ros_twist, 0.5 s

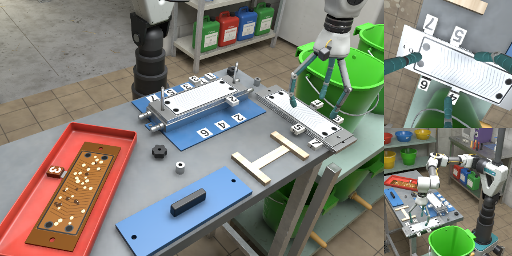R 721 -42 67, 8 -3 -100, -95 31 -8, 100, tips 0 -56 200, 49 28 200, -49 28 200. Base. Camera 988 -840 587, -51 58 -63, 72 69 7

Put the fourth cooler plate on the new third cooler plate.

twist: {linear: {x: 0.001, y: -0.001, z: -0.002}, angular: {x: 0.00, y: 0.00, z: 0.00}}
gripper: {position: 0.100}
thumb: {thumb_x: 0.000, thumb_y: 0.000, thumb_z: 0.000}
index: {index_x: 0.000, index_y: 0.000, index_z: 0.000}
middle: {middle_x: 0.000, middle_y: 0.000, middle_z: 0.000}
cmd_vel: {linear: {x: 0.000, y: 0.000}, angular: {z: 0.000}}
